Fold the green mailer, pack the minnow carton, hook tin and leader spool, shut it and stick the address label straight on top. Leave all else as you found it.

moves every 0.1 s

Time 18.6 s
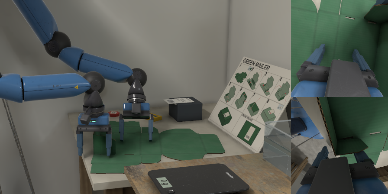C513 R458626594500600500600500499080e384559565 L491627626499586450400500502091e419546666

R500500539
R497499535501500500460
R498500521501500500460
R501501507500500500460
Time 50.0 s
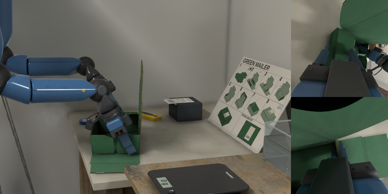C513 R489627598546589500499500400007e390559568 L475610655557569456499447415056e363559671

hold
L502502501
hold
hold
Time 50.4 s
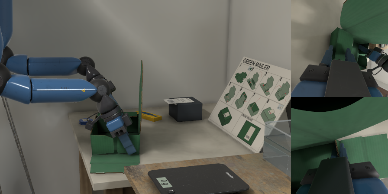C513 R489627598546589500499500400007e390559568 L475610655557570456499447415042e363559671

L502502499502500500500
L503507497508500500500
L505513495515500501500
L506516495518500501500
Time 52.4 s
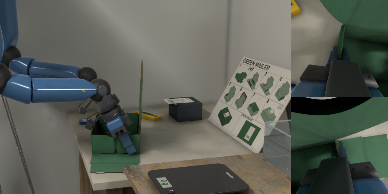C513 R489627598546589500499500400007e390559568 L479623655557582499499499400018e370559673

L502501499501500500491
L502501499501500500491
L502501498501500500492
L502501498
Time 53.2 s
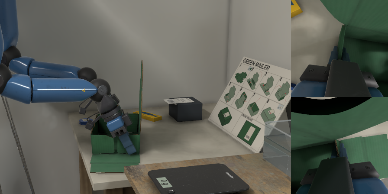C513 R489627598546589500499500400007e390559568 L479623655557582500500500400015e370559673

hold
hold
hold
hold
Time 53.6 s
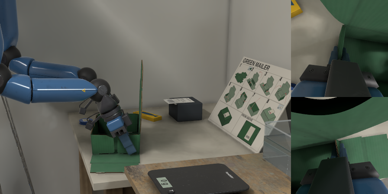C513 R489627598546589500499500400007e390559568 L479623655557582500500500400015e370559673

L502500497
L501500499500500500500
L499499501500499500500
L499499502500498500500
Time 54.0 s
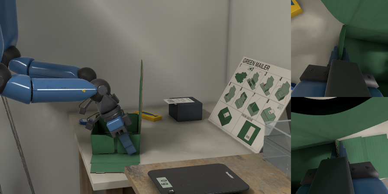C513 R489627598546589500500501400007e390559568 L479623655558582500501500400014e369559673

L499499502500499501500
hold
hold
hold
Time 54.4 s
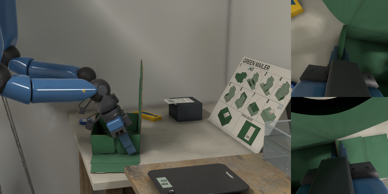C513 R489627598546589501500501400007e390559568 L479623655557582501502500400014e369559673

hold
hold
hold
hold
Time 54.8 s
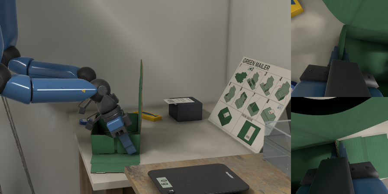C513 R489627598546589501500501400007e390559568 L479623655557582501502500400013e369559673

hold
hold
hold
L501505501
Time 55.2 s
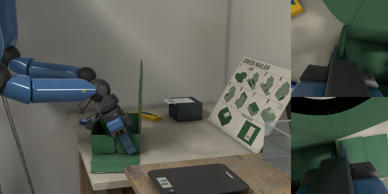C513 R489627598546589501500501400007e390559568 L479623655557582501502500400013e369559673

L501509499
L501511499
L501515499
L501519499
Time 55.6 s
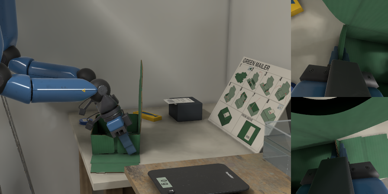C513 R489627598546589500500500400007e390559568 L479624655558582501502500400014e370559673

L500521499500500501504
L501521499
hold
L501517499499500499504
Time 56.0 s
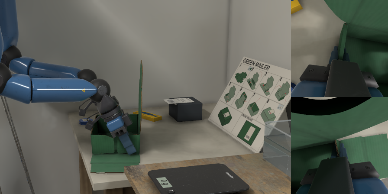C513 R489627598546589500500500400007e390559568 L478625655556583501502500400014e371559673

hold
hold
hold
R499504498 L500510499500500499490
R499501498500501503525 L499503499
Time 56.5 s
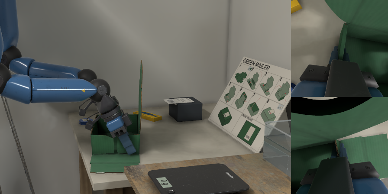C513 R488627598545589500500500400007e390559568 L478625655556583501502500400014e371559673

R500500498 L499502499
L500502499500499498500
hold
R500500499500500500500 L500502500
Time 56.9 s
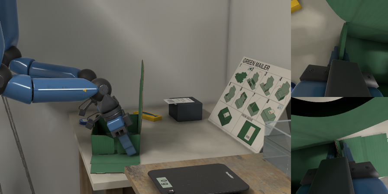C513 R488627597544590500499500400026e390559568 L478625655556583501502500400013e370559673

R500500500
R499497500
R491481500
R482465500
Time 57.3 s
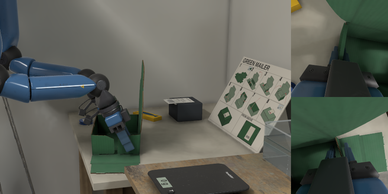C513 R486621597544590500499500400032e388559567 L478625655555583501502500400013e370559673

R478457500
R478458496500500501468 L499502499
R484474474500500507500 L500502491
R489492450500499513500 L501503482
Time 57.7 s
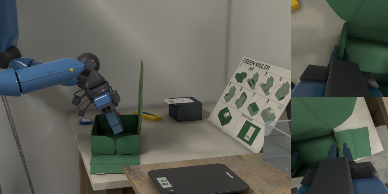C513 R477606590538592500499500400018e380559564 L478625653556583501502500400013e370559673

R492500438500499515500 L502502477
R493502436499499515500 L502503477
R496510439499499515500 L502507486
R500520443499499515500 L501511495
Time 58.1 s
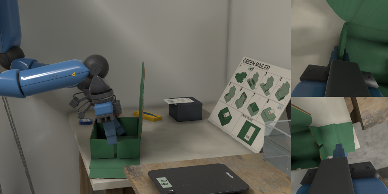C513 R474608567520598501501501400000e384559565 L478625645555583501502500400013e373559672

R504527446499499515500
R507532452499499515500 L500512500
R506534469499500510500
R504531486
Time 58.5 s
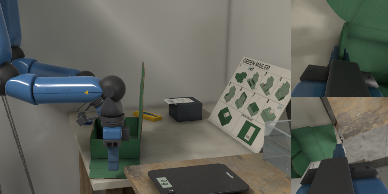C513 R476623547500600501502501400000e397558562 L478625645555583501502500400013e373559672

R502519496
R501507499
hold
hold
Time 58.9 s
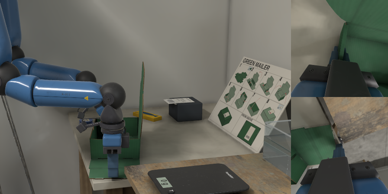C513 R476626547500600500502500400000e398558562 L478625645555583501502500400013e374559672

hold
hold
R502501500
R503501500
hold
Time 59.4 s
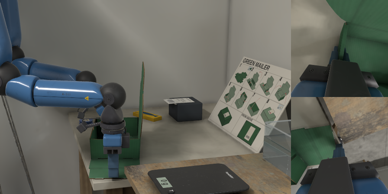C513 R476626547500600500502500400000e398558562 L478625645555583501502500400013e374559672

hold
hold
R500508499
R499515500
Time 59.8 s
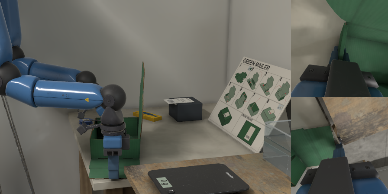C513 R476627547500600500502500400000e399558562 L478625645555583501502500400013e373559672

R499511504
R501503508
R501500507
R501496505
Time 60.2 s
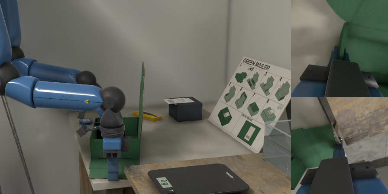C513 R475629548500600499502499400000e398558562 L478625645555583501502500400013e373559672

R501490506
R501483508
R501477514
R501474521
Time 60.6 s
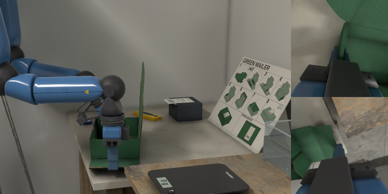C513 R475620550500600499502499400000e397558563 L478625645555583501502500400013e373559672

R500476530
R500482531
R501497505
R503511474
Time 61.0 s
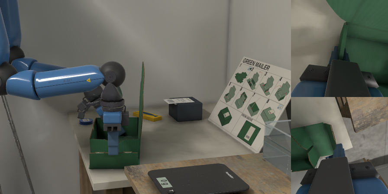C513 R475613557500600499502499400000e396558564 L478625645555583501502500400013e374559672

R503521467
R502526476
R501528490
R501525501
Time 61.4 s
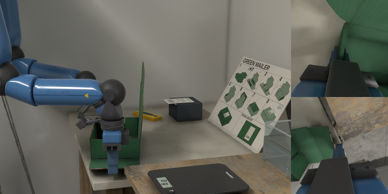C513 R475625547500600500502500400000e398558562 L478625645555583501502500400013e373559672

R501511511
R501495518
R501483524
R500480531
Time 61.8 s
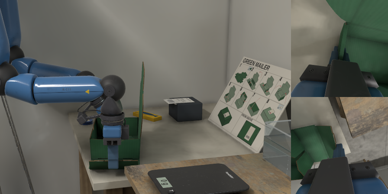C513 R475622553500600499502499400000e397558563 L478625645555583501502500400013e374559672

R500483533
R501487528500501499500
R502482521501500492500
R501478516501500485500
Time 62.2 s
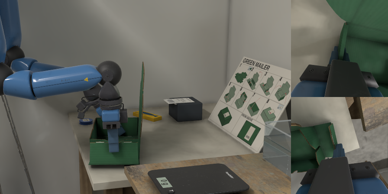C513 R475612566509600500502500400000e393559565 L478625645556583501502500400013e373559672

R500478515501500482500
R500481518501500481500
R500484520501500481500 L499512501500499498500
R501487520501500482540
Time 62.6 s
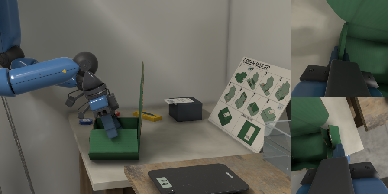C513 R475604573537593500501499400000e376559564 L478625645556583501501500400013e373559672

R501493513501500489540
R501498505501500496540
R502501501501500500540
R502502500500500501540
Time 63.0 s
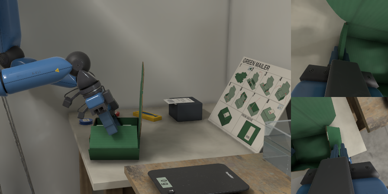C513 R475602576543590500501500400017e371558563 L478625645556583501501500400013e373559672

R502502500500500501540
R502501500500499500540
R502501500500500500540
R502502500500500500540
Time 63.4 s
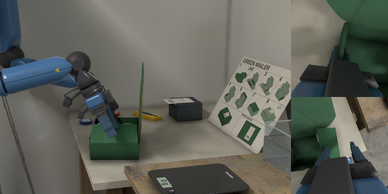C513 R475602576543590500501500400068e371558563 L478625645556583501501500400013e373559672

R502502500500500500527
hold
hold
R502502501501500500500
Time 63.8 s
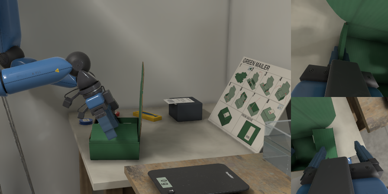C513 R475603576544590501501500400094e371558563 L478625645556583501501500400013e373559672

R501504505508500498500
R501506508515500496500
R501509510518501495500
R501510512518501495500
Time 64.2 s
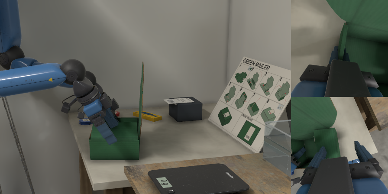C513 R475605579550584520501522403094e367558564 L478625645556583501501500400013e373559672

R500510515518501495500
R500510516518502496500
R500510515518502497500
R501509513517501497500
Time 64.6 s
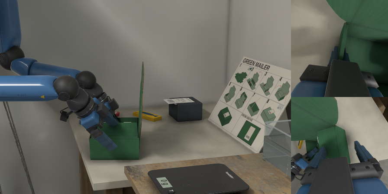C513 R474609586556572540501548412094e363557566 L478625645556583501501500400013e373559672

R501506507510501498500
R501502502503500500500
hold
R502501501500500500460
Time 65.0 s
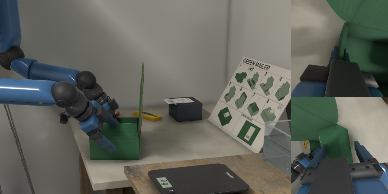C513 R474610587557569544501553415094e362557567 L478625645556583501501500400013e373559672

R502501500500500500460
R502501500500500500460
hold
R502502500499500501460
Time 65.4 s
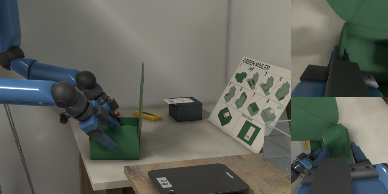C513 R474610587557569544501554416065e362557567 L478625645556583501501500400013e373559672

R502502500499500501468
hold
hold
R502502500499500500500
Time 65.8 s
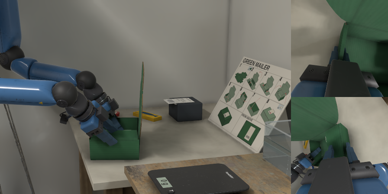C513 R474610587557570544501553415041e362557566 L478625645556583501501500400013e373559672

R503507502492500500500
R504513505485500500500
R506516505482500500500
R506517504481500500500
